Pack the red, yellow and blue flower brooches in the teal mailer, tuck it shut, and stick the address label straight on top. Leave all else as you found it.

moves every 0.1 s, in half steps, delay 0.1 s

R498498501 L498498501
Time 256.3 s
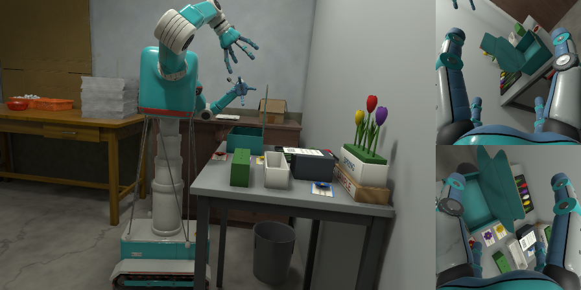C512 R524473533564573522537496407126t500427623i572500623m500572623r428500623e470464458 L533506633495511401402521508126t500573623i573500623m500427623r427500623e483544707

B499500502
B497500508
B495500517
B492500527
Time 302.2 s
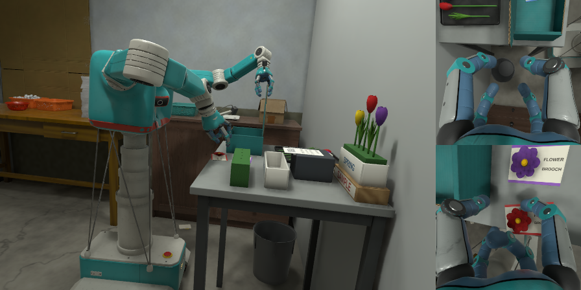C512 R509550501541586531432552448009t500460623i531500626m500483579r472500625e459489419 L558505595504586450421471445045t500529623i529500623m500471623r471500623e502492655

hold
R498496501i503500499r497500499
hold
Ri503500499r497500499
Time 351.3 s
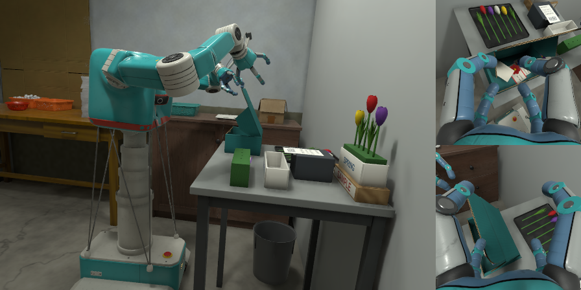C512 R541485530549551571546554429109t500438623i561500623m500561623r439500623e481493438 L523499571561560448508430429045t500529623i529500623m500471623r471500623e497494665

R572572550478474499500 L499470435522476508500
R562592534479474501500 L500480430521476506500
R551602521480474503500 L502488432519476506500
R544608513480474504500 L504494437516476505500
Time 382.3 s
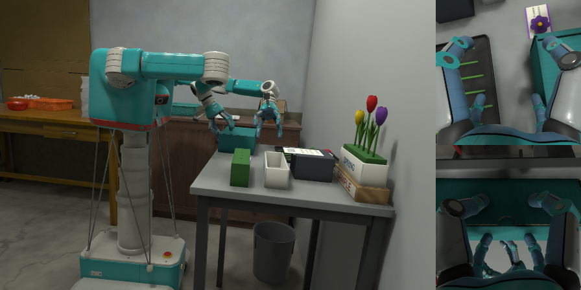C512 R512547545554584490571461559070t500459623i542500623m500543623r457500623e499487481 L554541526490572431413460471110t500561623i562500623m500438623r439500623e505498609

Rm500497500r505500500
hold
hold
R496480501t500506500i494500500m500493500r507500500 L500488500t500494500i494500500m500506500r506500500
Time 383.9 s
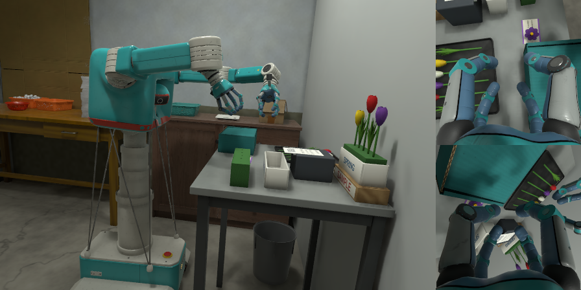C512 R523521521560580492569443455035t500475623i524500623m500524622r476500623e489481450 L553521535490573433418455464043t500532624i524500623m500476623r476500623e507487624

R539508422549562488500 L469500559503494508500t500496499i494500498m500506498r506500498
R540510423549562488500 L469508559500494506500t500490495i481500492m500519492r519500492
R541514421549560490500 L467512558499494504500t500496499i496500499m500504499r504500499
R543518420549560490500 L464514556501496504500t500489496i490500495m500510495r511500495
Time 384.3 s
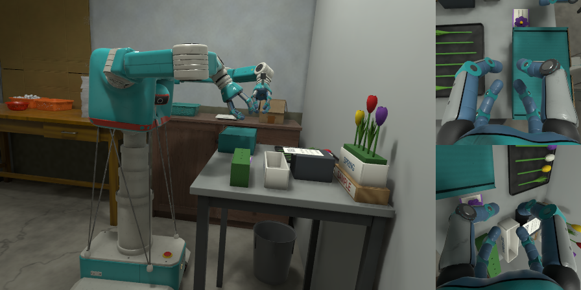C512 R532524503563577492533465412037t500475623i525500623m500525623r475500623e480488436 L547522548490573433422452459020t500520621i513500620m500487620r488500620e506488642

R542518418549560490500 L465516552501496502500t500502503i508500504m500492504r491500504
R542520418551560489500 L466516549501496502500t500500501i500500501m500500501r499500501
R545520420551560489500 L467514547501496502500t500504503i508500504m500492504r491500504
R546520417550560492500 L473510539
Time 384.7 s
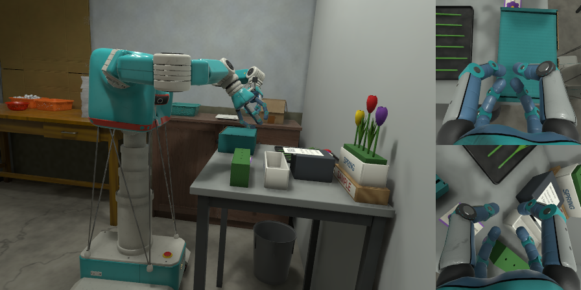C512 R542529486565576492487501401037t500475623i525500623m500525623r475500623e470495427 L539526559492574433425451456020t500518622i515500621m500485621r486500621e501490655

R546520417550558492500 L475508534500498500500
R541518421547554490500 L479504530
R536514431542548492500 L481502525499500498500
R527508447530536494500 L485500520
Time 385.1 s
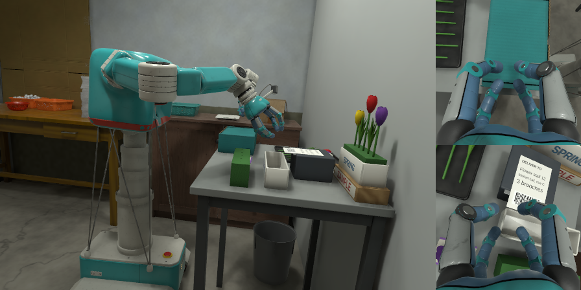C512 R552533468566575492449537422037t500475623i525500623m500525623r475500623e464501423 L535528567493574433425452455025t500520623i519500623m500481623r481500623e498490663

R518504465520524496500 L490500514
R509500482510512499500
hold
hold
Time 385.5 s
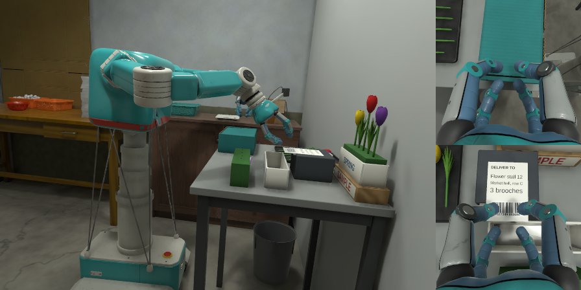C512 R556534461566575492439547437037t500475623i525500623m500525623r475500623e463502423 L533528569493574433425452455026t500520624i519500623m500481623r481500623e497490665

hold
hold
R503514501
R505530503500502500500e506510506
R505536503
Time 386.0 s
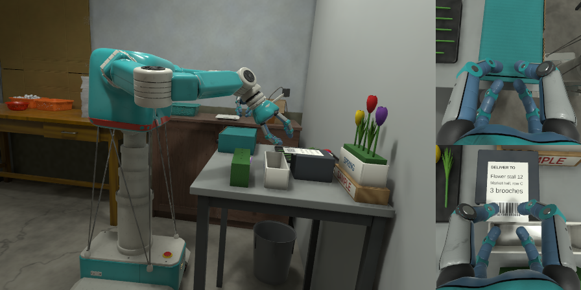C512 R556537462566575491439547437037t500475623i525500623m500525623r475500623e463503423 L533528569493574433425452455026t500520624i519500623m500481623r481500623e497490665

R507528502499502498500
R513520500
R516506499
R511498501
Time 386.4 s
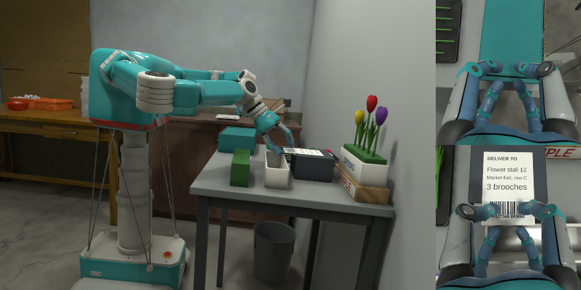C512 R559543462566574490438547438037t500475623i525500623m500525623r475500623e465506425 L533528569493574433425452455026t500520624i519500623m500481623r481500623e497490665

R502496499
hold
hold
Rt500506500i495500500m500496500r504500500
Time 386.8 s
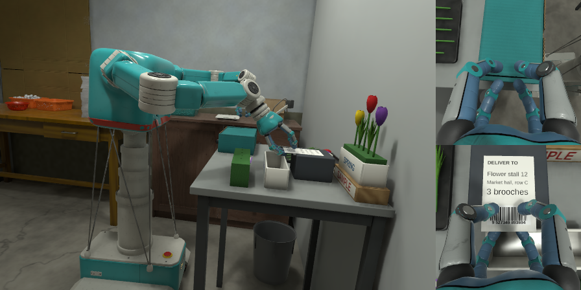C512 R560543462566574490438547437037t500475623i525500623m500525623r475500623e465506425 L533528569493574433425452455026t500520624i519500623m500481623r481500623e497490665

hold
Rt500506500i495500500r505500500
Rt500506500i495500500m500496500r505500500
Rt500506500i495500500m500496500r505500500
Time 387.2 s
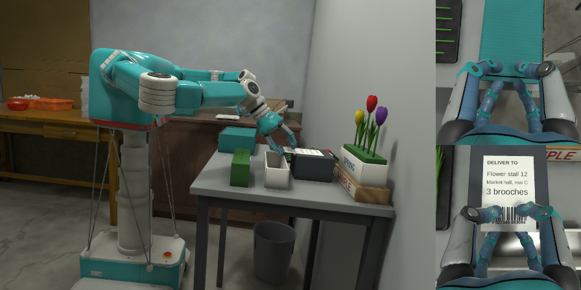C512 R560543462566574490438547437027t500481623i521500623m500522623r479500623e465506425 L533528569493574433425452455026t500520624i519500623m500481623r481500623e497490665

Rt500506500i495500500m500496500r505500500
Rt500506500i495500500m500496500r505500500
Rt500506500i494500500m500496500r505500500
Rt500506500i494500500m500496500r505500500
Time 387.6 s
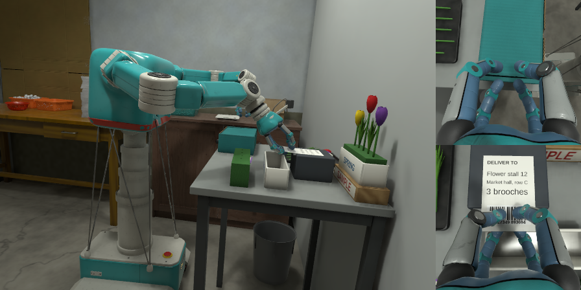C512 R560543462566574490438547437015t500488624i515500623m500517623r484500623e465506425 L533528569493574433425452455026t500520624i519500623m500481623r481500623e497490665

Rt500501500i494500500m500495501r503500500
Rt500500499i494500500m500501500r500500499
Rm500501499
Rt500508497i492500496m500491496r509500496
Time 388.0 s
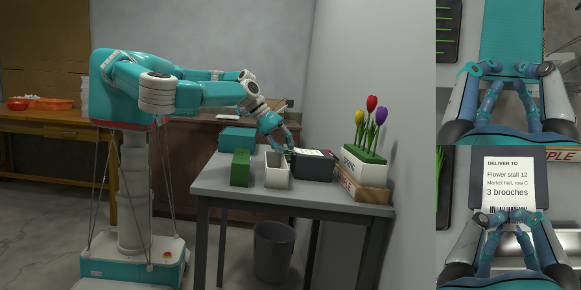C512 R560542462567574490438547437013t500490624i510500624m500516624r485500624e465506425 L533528569493574433425452455026t500520624i519500623m500481623r481500623e497490665

Rt500513494i485500490m500483492r518500492
Rt500515491i480500485m500478488r523500487
Rt500513492i481500487m500481489r521500488
R496502499
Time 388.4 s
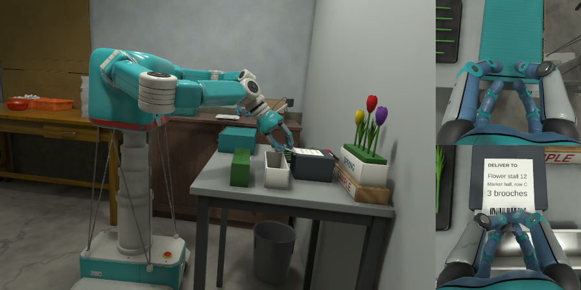C512 R560542462567573490439548437004t500494622i508500622m500511622r489500622e465506425 L533528569493574433425452455026t500520624i519500623m500481623r481500623e497490665

R492492501r518500489
R485480501
R475466502
R470452504m500487492r514500491
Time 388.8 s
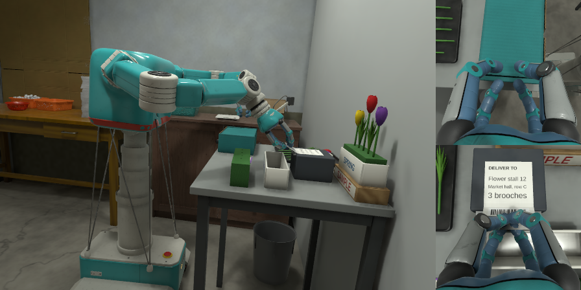C512 R559539462566574490438547437000t500495622i507500622m500508620r493500621e464503424 L533529569493574433425452455026t500520624i519500623m500481623r481500623e497490665

R476446504t500508496i489500494m500494497r508500496
R479442505 L500498500498498501500
R476430504t500508495 L498498501
R472424511501494502500t500509494i489500493
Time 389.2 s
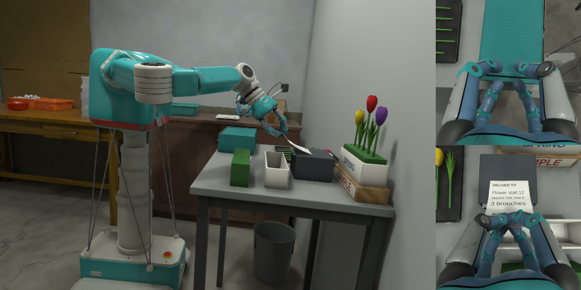C512 R553527463566574490438547437000t500494623i507500622m500508620r492500621e462497422 L533528569493573432425451455026t500520624i519500623m500481623r481500623e497491665

R470426525499484504500
R468440549497468509500
R466454575497450511500
R464468594497438511500
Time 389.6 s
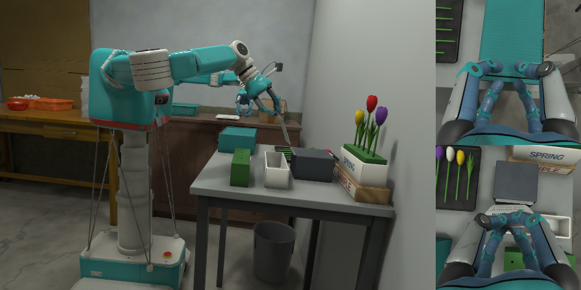C512 R547514471564577501448544426000t500494622i507500622m500508620r492500621e463491422 L533528569494573432425451455026t500520624i519500623m500481623r481500623e497491665

R467482602499436511500
R469492603503436508500
R468502601505436503500
R470512599508436499500
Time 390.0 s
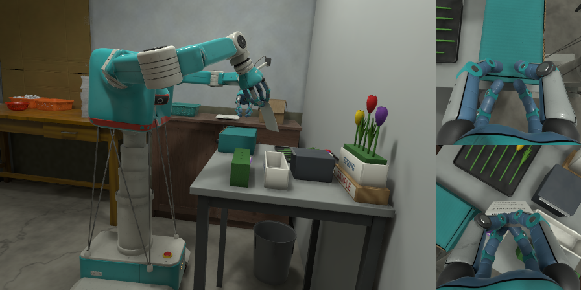C512 R539511494551581530487542410000t500494622i507500622m500508620r492500621e469492426 L533528569494573432425451455026t500520624i519500623m500481623r481500623e497491665

R472520598510438499500m500494497r508499495
R474524597513440496500r508499495
R475526595514440491500r508498495
R475520590516444490500r508498495
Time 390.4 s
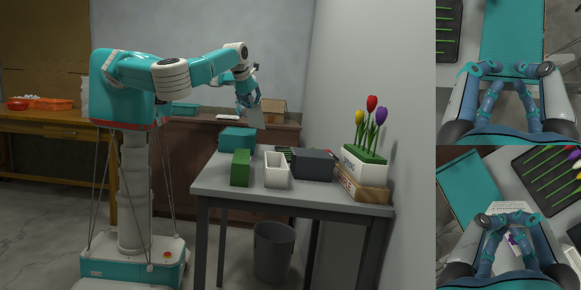C512 R533515516533576556529548418000t500495622i507500622m500508621r492500621e475501433 L533528569494573432425451455026t500520624i519500623m500481623r481500623e497491665

R475512584518450490500m501495497r508498495
R480504568516460490500r508498496
R484500547512470492500t500510494r508498496
R491498528509482495500m501495497r508498496
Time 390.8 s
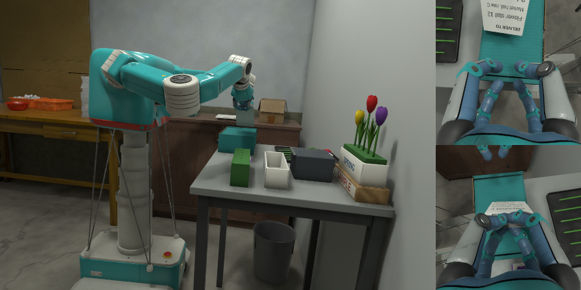C512 R528518533515567573558554439000t500495622i507500622m500508620r492500621e480509440 L533528569494573432425451455026t500520624i519500623m500481623r481500623e497491665

R496498512m501495497r508498496
Rm501495497r508498496
Rr508498496
Rm501495498r508498496
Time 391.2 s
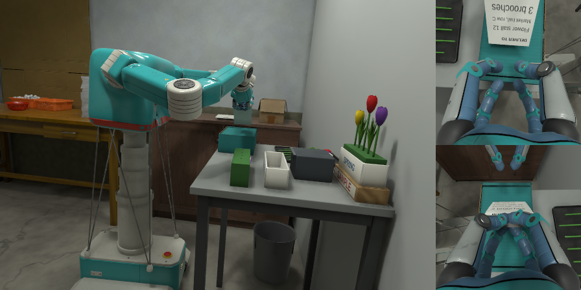C512 R528518535512564576562555444000t500495622i507500622m500508620r492500621e480510441 L533528569494573432425451455026t500520624i519500623m500481623r481500623e497491665

R498504507m501495498r508498496 L497500492
R497518516m501495498r508498496 L495506479
R495528523m501495497r508498495 L492510469e513498477
R494530521501502502500m501495497r508498495 L491512467
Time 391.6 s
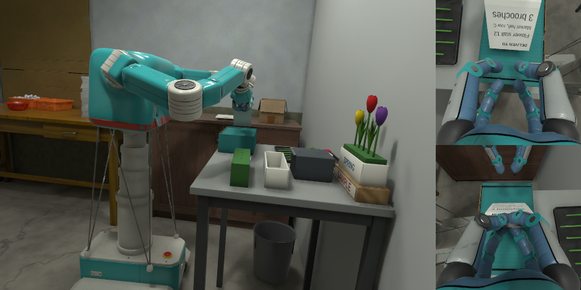C512 R527521538512564576562555443000t500495622i507500622m500508621r492500621e481512443 L533530566493573432425451455026t500520624i519500623m500481623r481500623e498491663

R493528511m501495497r508497495 L492512465
R494524496m501495498r508497496 L492514465
R497522484m501495498r508497496 L493514466
R496520480t500510493m501495498r508497496 L494514475
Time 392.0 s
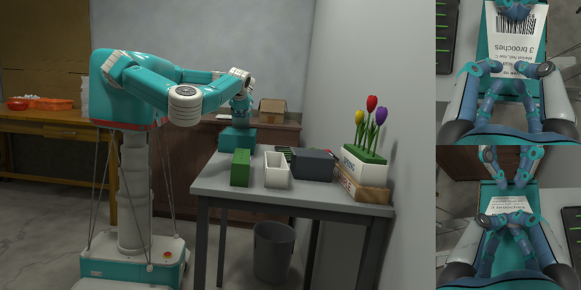C512 R527527539513564576561555443000t500495622i507500622m500508621r492500621e479515442 L531533558493573432425451455026t500520624i519500623m500481623r481500623e501492657

R494520483m501495497r508497496 L493516479
R495520485m501495497r508497496 L494516483
R495522485m501495497r508497496 L494516483
R496524487m501495498r508497496 L497516486
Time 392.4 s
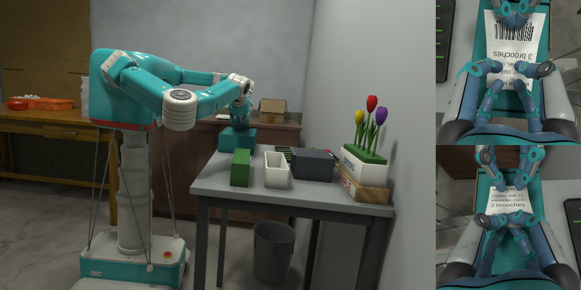C512 R526533535513564576561555443000t500495622i507500622m500508621r492500621e476518439 L530537554493573432425451455026t500520624i519500623m500481623r481500623e502494654

R496524489m501496498r508497496 L497516491
R497522491m501495498r508497496 L496514495
R496518493m501495497r508497496 L497510497
Rt500511493m501495497r508497496 L497510499
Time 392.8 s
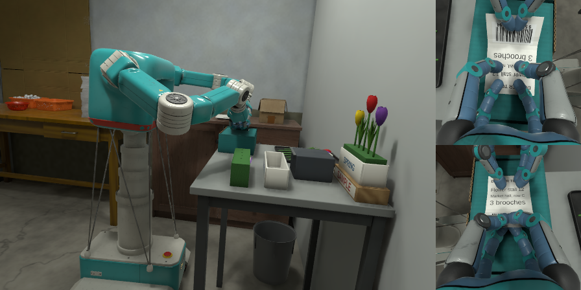C512 R526538533513564576561555443000t500495622i507500622m500508621r492500621e473520438 L530541552494573432425451455025t500520624i519500623m500481623r481500623e502496653

Rm501496498r508497496 L497512499502500499500r499500500
Rt500508496m501495498r509497495 Lm500497501
Rr509497495 L497508497m500495502r497500501
R500498500m501495497r509497495 L497508491r496500501
